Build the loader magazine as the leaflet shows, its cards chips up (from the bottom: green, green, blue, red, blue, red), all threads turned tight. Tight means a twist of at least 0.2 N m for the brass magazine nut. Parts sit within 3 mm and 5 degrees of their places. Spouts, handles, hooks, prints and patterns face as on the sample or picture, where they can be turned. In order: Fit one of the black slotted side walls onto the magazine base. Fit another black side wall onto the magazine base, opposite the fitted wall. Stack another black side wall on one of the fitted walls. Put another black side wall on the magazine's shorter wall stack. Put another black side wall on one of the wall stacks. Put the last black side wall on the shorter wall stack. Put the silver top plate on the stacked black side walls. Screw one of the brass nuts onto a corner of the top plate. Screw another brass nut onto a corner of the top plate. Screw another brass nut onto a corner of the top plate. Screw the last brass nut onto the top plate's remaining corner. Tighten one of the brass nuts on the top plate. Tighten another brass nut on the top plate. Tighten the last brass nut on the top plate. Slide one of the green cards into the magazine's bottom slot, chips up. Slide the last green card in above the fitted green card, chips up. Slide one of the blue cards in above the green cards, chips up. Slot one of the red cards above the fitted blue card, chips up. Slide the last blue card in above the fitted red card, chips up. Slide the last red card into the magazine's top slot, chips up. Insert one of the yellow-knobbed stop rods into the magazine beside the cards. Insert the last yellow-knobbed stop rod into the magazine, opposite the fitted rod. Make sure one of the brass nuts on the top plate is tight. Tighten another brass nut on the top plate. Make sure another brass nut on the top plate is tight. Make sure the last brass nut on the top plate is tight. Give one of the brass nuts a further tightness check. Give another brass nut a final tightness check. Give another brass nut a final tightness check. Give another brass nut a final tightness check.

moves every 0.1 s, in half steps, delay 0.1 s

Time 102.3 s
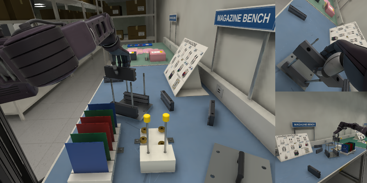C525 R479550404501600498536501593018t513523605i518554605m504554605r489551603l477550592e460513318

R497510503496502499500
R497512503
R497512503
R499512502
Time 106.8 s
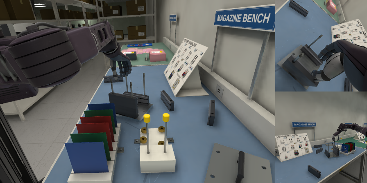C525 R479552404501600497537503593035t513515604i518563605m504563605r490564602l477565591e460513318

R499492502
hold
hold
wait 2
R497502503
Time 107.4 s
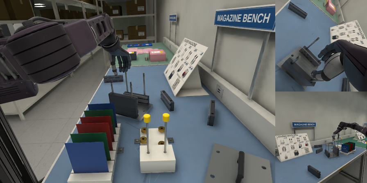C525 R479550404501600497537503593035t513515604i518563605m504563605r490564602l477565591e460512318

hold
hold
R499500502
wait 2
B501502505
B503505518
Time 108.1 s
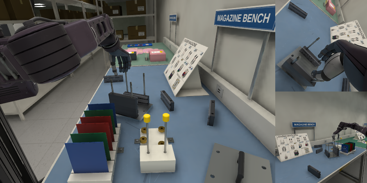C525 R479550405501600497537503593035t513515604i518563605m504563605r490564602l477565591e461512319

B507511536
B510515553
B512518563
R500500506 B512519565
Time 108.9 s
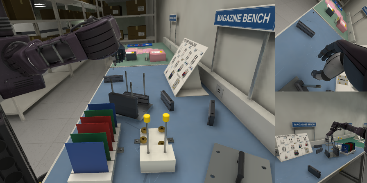C525 R470550448502600497511503599035t513515604i518563605m504563605r490564602l477565591e475512360

hold
hold
hold
hold
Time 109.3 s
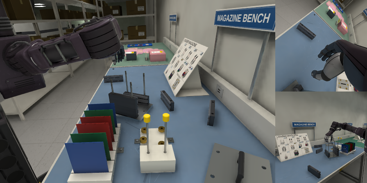C525 R470550448502600497511503599035t513515604i518563605m504563605r490564602l477565591e475512360

hold
hold
hold
R492508519500498500500
R486518541
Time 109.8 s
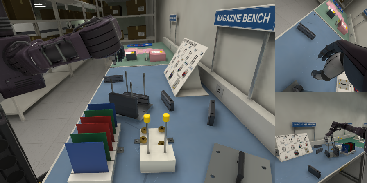C525 R470550448502600497511503599035t513515604i518563605m504563605r490564602l477565591e475512361

R479530569500496500500
R475538586502494501500
R470544598502492501500
R469548605502492501500
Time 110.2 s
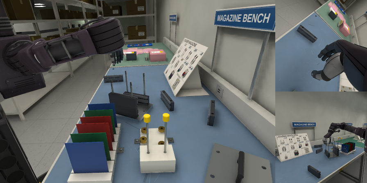C525 R466556461502600497507503600035t513515604i518563605m504563605r490564602l477565591e479512376

R467548608503492500500e503502615
R467550608503492500500
R465548609503492500500
R467548608502492501500
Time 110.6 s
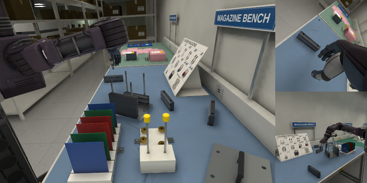C525 R460565481501600498502502600035t513515604i518563605m504563605r490564602l477565591e478513398

R467548611504492501500
R469548608503492500500
R469546602503492500500
R471540593503492500500
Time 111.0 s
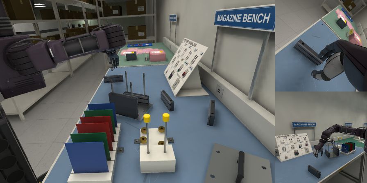C525 R454575502500600498496502600035t513515604i518563606m504563605r490564602l477565591e473520418

R475532576503494500500
R482524558503496500500
R489514532
hold
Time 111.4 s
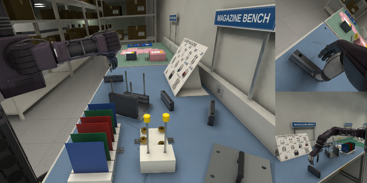C525 R450581515500600499493501600035t513515604i518563605m504563605r490564602l477565591e467525429

R499500502
hold
hold
R498516499
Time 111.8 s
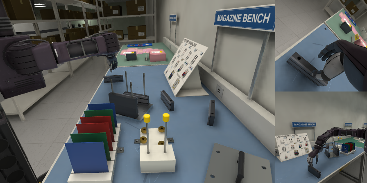C525 R450581516500600500493500600035t513515604i518563605m504563605r490564602l477565591e467525429

R498534499
R500556497
R498562499
R498560499
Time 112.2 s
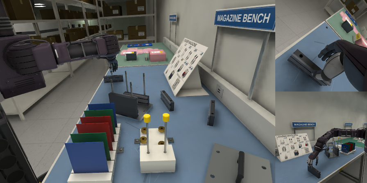C525 R451589516500600500493500600035t513515604i518563605m504563605r490564602l477565591e467530429

R497548500
R497528500
hold
hold
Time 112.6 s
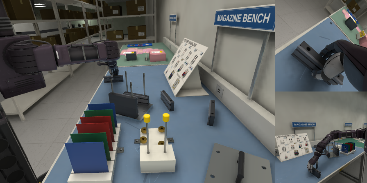C525 R451597516500600500493500600035t513515604i518563605m504563605r490564602l477565591e466534430

R497498500500498500500
hold
hold
hold
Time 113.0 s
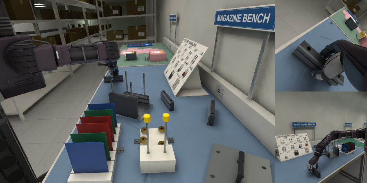C525 R451597516500600500492500600035t513515604i518563605m504563605r490564602l477565591e466534430

hold
hold
R497498497
hold
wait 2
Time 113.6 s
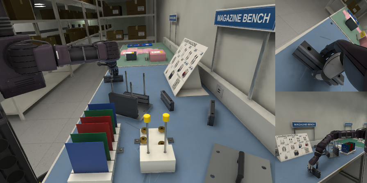C525 R450596516500600500492500600035t513515604i518563605m504563605r490564602l477565591e466534430

Rt500505500i500494500m500495500r500495500l500494500
hold
Ri500494500m500495500l500494500
Rt500503500i500494500m500495500r500496500l500495500
Rt500503500i500494500m500495500r500496500l500495500
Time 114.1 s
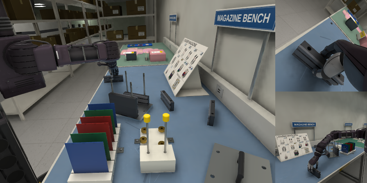C525 R450596516500600500492500600024t513520604i518556606m504557605r490559602l477558591e466534430

Ri500496500m500495500r500496500l500495500
Rt500503500i500500499m500495500r500496500l500496500
R498500499t500499500m500495500r500496500l500496500
Rt500502499i500496499m500500499r500492500l500495500
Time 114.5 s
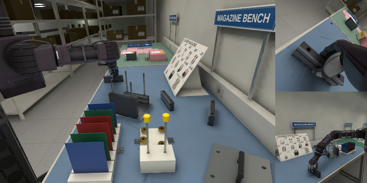C525 R450596516500600500492500600020t513521604i518554605m504552606r490553602l477552591e466534430

Rt500507499i499494500m500499499
Rt500509498i499494499m500500499
Rm500499500r500499500
hold
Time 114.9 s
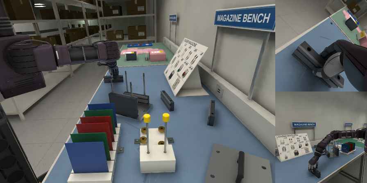C525 R451596515500600500492500600018t513521604i517552605m504552605r490549603l477549591e467534430

Rr500499499
Rt500507499
hold
R497488500
R497468500
R501440496
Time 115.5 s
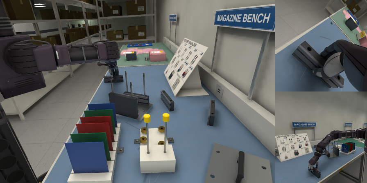C525 R451596515500600500492500600018t513521604i517552605m504552605r489550602l477549591e467533429

R504414485501504498500
R515404460500506500500e526434457
R527408434500510500500e535430430
R542422410500514500500
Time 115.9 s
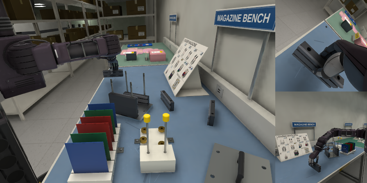C525 R453580511500600500494500600018t513521605i517552605m504552605r489550602l477549591e471522422

R548434397498518499500
R550440391498518499500t499508498r500499500
R549444389497518500500
R549444392500516500500
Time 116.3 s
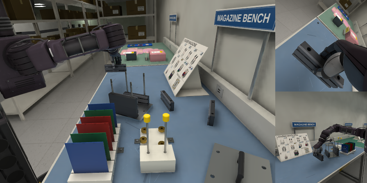C525 R462568492501600500505500600018t513521604i517552605m504552605r489550602l477549591e478514401

R549444392500516500500
R550444391500518500500
R550444391497518500500e495486386
R549448392497518500500e488492390
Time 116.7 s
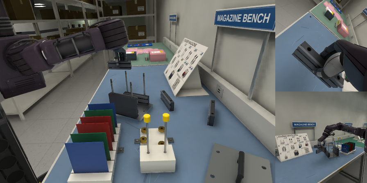C525 R472558472501600501517499599018t513521604i517552605m504552605r489550603l477549591e479512380

R550452391497518500500e482500391
R550458388500518500500e477514391
R554462383500518500500e471522392
R551470386498516499500e469530403
